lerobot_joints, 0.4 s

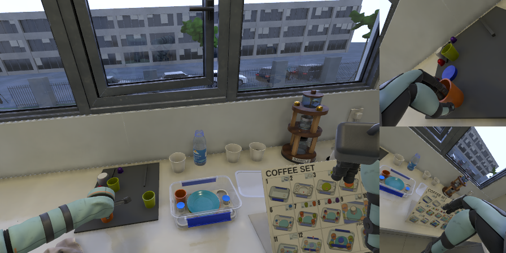R joints 150 66 -94 126 133 -94 117, 363 -78 1212, 0 -1 -100, 100 0 0, 81, tips 13 -10 103, 18 89 104, 3 90 105. L joints 18 70 -25 96 52 -91 119, 462 544 807, 5 9 -99, -46 -88 -10, 15, tips 13 -25 104, 18 -53 106, 3 -53 106. Torso joints 236. Base. Camera 153 37 1393, 83 36 -43, 38 -92 -5
{"right_j1.pos": 150.3, "right_j2.pos": 66.0, "right_j3.pos": -93.7, "right_j4.pos": 126.0, "right_j5.pos": 132.9, "right_j6.pos": -94.1, "right_j7.pos": 116.9, "right_grip.pos": 100, "right_thumb_x.pos": 12.6, "right_thumb_y.pos": -10.4, "right_thumb_z.pos": 103.3, "right_index_x.pos": 17.8, "right_index_y.pos": 89.0, "right_index_z.pos": 104.3, "right_middle_x.pos": 3.4, "right_middle_y.pos": 89.6, "right_middle_z.pos": 105.3, "left_j1.pos": 17.8, "left_j2.pos": 70.4, "left_j3.pos": -24.8, "left_j4.pos": 96.2, "left_j5.pos": 51.6, "left_j6.pos": -90.7, "left_j7.pos": 119.5, "left_grip.pos": 18, "left_thumb_x.pos": 12.7, "left_thumb_y.pos": -25.4, "left_thumb_z.pos": 104.4, "left_index_x.pos": 17.6, "left_index_y.pos": -52.5, "left_index_z.pos": 105.7, "left_middle_x.pos": 3.1, "left_middle_y.pos": -52.9, "left_middle_z.pos": 105.6, "t1.pos": 235.6, "forward.pos": 0.0, "left.pos": 0.0, "turn_left.pos": 0.0}

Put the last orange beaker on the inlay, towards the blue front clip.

{"right_j1.pos": 150.3, "right_j2.pos": 66.0, "right_j3.pos": -93.7, "right_j4.pos": 126.0, "right_j5.pos": 132.9, "right_j6.pos": -94.1, "right_j7.pos": 116.9, "right_grip.pos": 100, "right_thumb_x.pos": 12.6, "right_thumb_y.pos": -10.3, "right_thumb_z.pos": 103.3, "right_index_x.pos": 17.8, "right_index_y.pos": 89.0, "right_index_z.pos": 104.3, "right_middle_x.pos": 3.4, "right_middle_y.pos": 89.6, "right_middle_z.pos": 105.3, "left_j1.pos": 17.8, "left_j2.pos": 70.4, "left_j3.pos": -24.8, "left_j4.pos": 96.2, "left_j5.pos": 51.6, "left_j6.pos": -90.7, "left_j7.pos": 119.5, "left_grip.pos": 0, "left_thumb_x.pos": 12.8, "left_thumb_y.pos": -31.7, "left_thumb_z.pos": 104.4, "left_index_x.pos": 17.6, "left_index_y.pos": -42.8, "left_index_z.pos": 105.3, "left_middle_x.pos": 3.1, "left_middle_y.pos": -43.7, "left_middle_z.pos": 105.2, "t1.pos": 235.6, "forward.pos": 0.0, "left.pos": -0.1, "turn_left.pos": 0.0}
